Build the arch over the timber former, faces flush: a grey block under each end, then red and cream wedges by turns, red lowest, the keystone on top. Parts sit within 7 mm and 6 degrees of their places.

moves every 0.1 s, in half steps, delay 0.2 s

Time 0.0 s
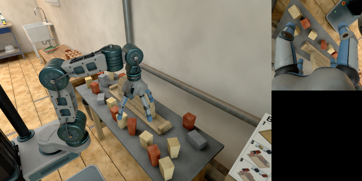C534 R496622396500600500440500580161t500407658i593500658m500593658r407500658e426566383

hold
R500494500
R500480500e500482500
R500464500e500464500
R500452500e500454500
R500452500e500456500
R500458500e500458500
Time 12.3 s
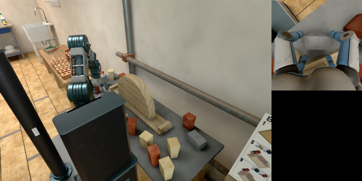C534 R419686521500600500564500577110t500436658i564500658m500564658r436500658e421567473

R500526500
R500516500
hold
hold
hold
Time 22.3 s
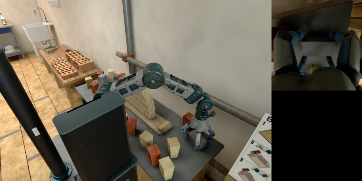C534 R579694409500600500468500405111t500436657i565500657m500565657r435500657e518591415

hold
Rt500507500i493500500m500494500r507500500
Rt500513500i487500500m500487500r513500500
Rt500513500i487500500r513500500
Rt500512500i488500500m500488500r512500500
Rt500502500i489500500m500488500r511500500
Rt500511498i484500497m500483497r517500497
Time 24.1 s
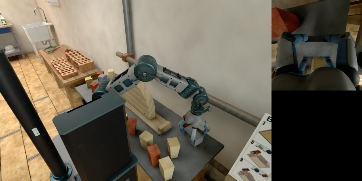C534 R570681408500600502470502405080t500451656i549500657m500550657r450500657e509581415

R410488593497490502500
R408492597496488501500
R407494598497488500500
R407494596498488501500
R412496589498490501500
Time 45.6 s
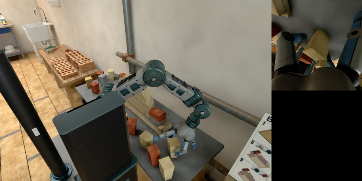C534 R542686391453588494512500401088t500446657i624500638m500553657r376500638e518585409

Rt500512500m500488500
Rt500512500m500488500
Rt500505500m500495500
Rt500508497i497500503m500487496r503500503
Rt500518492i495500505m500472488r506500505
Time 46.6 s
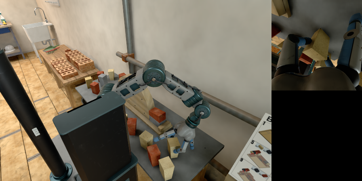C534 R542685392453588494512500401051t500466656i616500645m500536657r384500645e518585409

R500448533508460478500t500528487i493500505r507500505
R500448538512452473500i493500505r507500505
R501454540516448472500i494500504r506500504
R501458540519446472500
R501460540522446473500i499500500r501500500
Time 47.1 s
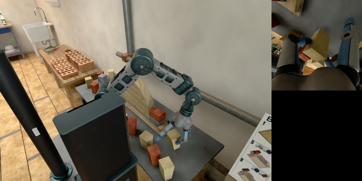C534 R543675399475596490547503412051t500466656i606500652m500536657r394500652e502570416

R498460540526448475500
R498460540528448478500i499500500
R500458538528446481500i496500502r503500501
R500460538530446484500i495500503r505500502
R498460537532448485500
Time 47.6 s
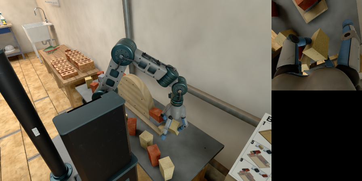C534 R543666409497600504581505441051t500466656i604500653m500536657r396500653e487561417

R497464535534448489500i497500501r505500502
R496468536535448490500
R493474536535450493500
R492482535533452497500i498500501
R491488527527460499500
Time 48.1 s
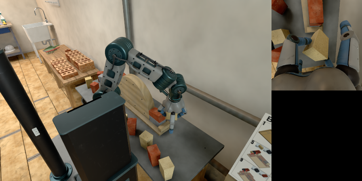C534 R542656422499594535600504492051t500466656i599500655m500536657r403500655e484559410

R494494518520474500500
R495498509511486501500
hold
hold
R499498498503500500500
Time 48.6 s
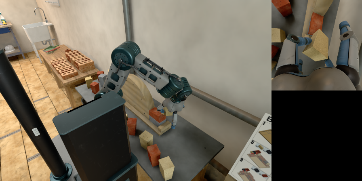C534 R541655427491588547599503514051t500466656i597500656m500536657r403500656e490561405

hold
hold
R500498500501498502500
R500498503503496500500
R498500507506492501500
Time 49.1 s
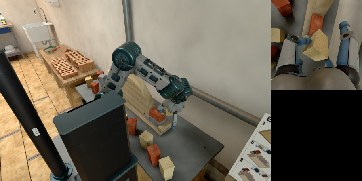C534 R540655427490587548599503515051t500466656i597500656m500536657r403500656e491562404

R495500509508486501500
R493502513511482501500
R491504517514478502500
R487508523518474504500
R484510525519472505500
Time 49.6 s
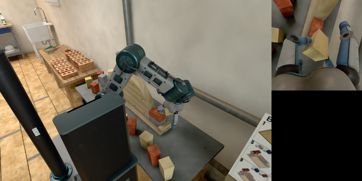C534 R539656430484584552596503526051t500466656i597500656m500536657r403500656e494563403

R484514528519470505500
R480516533518470506500
R479516534515474506500
R479516534512478506500
R479512532511484504500
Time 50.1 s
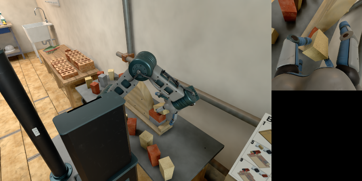C534 R534660437465574557586501551051t500466656i597500656m500536657r403500656e506571399

R484508528508490504500m500455473
R488504520
R491504512
R492510509503502500500
R490518510504502502500
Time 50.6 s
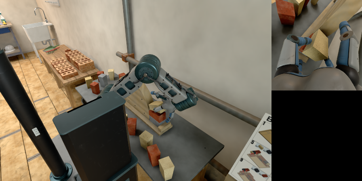C534 R530663445457569558580500560051t500466656i597500656m500536657r403500656e511575402

R493524508504502502500e515510496
R497524505
R499520498503500500500
R499514498
hold
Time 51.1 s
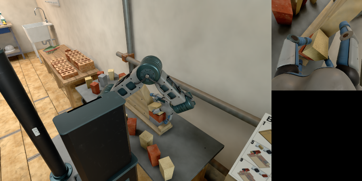C534 R529668447457567560581499559051t500466656i597500656m500536657r403500656e513577402

hold
R500506500497500500500t500521492m500464482
R500504500t500507498m500487496
R500496500497500500500t500499500m500501500
R498486501495498497500t500497500m500503500
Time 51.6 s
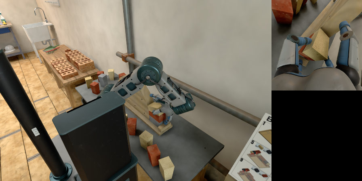C534 R529669446457567560581499559051t500465656i597500656m500536657r403500656e514578401

R492464509486494485500t500496500m500505500
R484446518476488476500t500483501i513500493m500517500r488500494
R473446521469482466500i518500489r485500492
R465460514465478462500t500489501i519500488m500511500r482500489
R456478502464476460500i514500490r486500490
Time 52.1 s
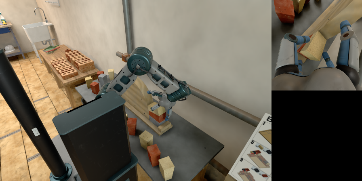C534 R526660449465581546575496566081t500450657i606500651m500550657r395500652e497565413

R447494488462474461500t500499500i511500492r488500491
R439504477464470460500i507500494
R431512470465466459500i505500496r494500495
R423516469467464457500
R422518472470462458500e349494521
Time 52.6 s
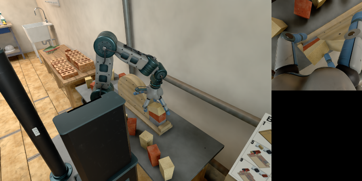C534 R512659445492599514554493584088t500447657i623500639m500553657r378500640e460554428

R432518477474466464500e372500521
R442518484481472469500e397500524
R449522487485474471500
R446526486486474473500
R445530482489476476500
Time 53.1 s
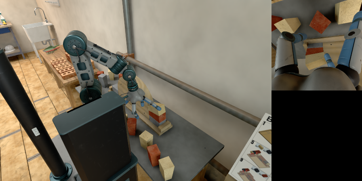C534 R496665439522597498526496596088t500446657i624500638m500553657r376500638e428553433

R448534479491480482500
R458530482493488488500
R472522487
R485510494
R496504498500500500500
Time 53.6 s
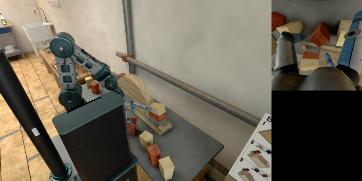C534 R485672435537593496511500599088t500446657i624500638m500553657r376500638e418554430

hold
hold
hold
R500516500500502500500
R500532500e527514499
R500540500500502500500e533520500
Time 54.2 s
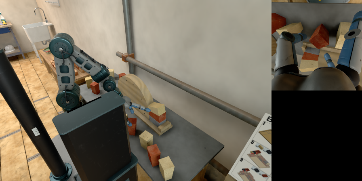C534 R485672434537593496511500599088t500446657i624500638m500553657r376500638e418554430

R499540498499502498500e532520503
R500538500499502498500e528520503
R500534500e525522503
R499526498
R500518500
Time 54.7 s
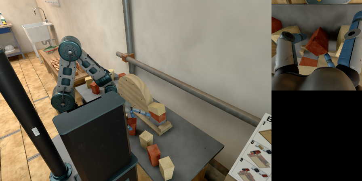C534 R485682434537593495513500599088t500446657i624500638m500553657r376500638e426559430

R500510503
R498504501
hold
hold
hold
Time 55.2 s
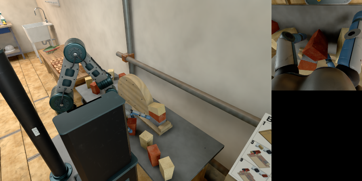C534 R485686434537593495513500599088t500446657i624500638m500553657r376500638e430561431

Rt500512500m500488500
hold
Rt500512500m500488500
Rt500512500m500488500
Rt500511500m500489500
Rt500507498i499500501m500488497r502500502
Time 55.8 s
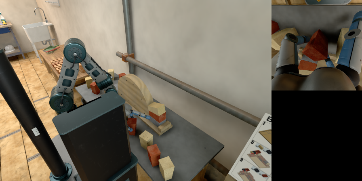C534 R484686434537593495513500599060t500461657i624500638m500540657r376500638e430561431

Rt500516493i497500503m500474489r506500506
Rt500527486i493500506m500459477
R500496500t500529485i493500506m500457475r507500506
R500486500501502502500t500530485i493500506m500456474r507500506
R501470494502504506500i493500505r507500505
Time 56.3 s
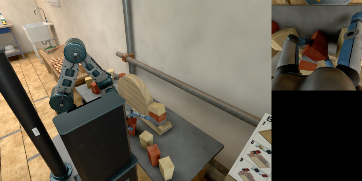C534 R485686434537593495513500599051t500465656i620500642m500536657r381500643e430561431

R499450488504508515500t500529486i493500505m500455473r506500504
R500440484507512525500i494500504r504500503
R506436485510518535500i493500504r506500504
R520438490514522540500
R533444500515526542500i494500504r503500502
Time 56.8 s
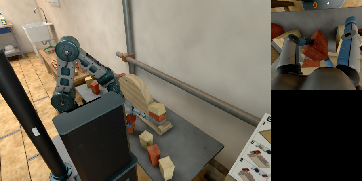C534 R484675432520598497523499597051t500466656i609500650m500536657r390500650e424557428

R549448510516530540500i493500504r502500501
R564450521519534541500
R573448522522536538500i498500501
R572448517524534537500i499500500r502500501
R563450512523530533500
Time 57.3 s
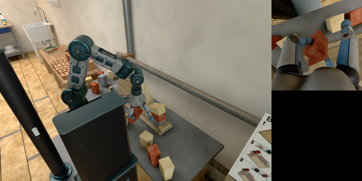C534 R496661435485598512549497587051t500466656i601500655m500536657r395500652e445559429

R555454505523526530500i498500501r503500501
R549462505523522526500i497500501r503500501
R546474504521520524500r503500502
R536484504518518519500r505500502
R527490505514514515500
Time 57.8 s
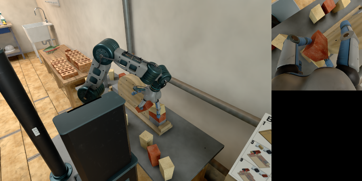C534 R509651439467589532567498574051t500466656i598500655m500536657r398500654e467562423

R514494505511508507500r502500501
Rr501500500
hold
R499498498501500502500
hold
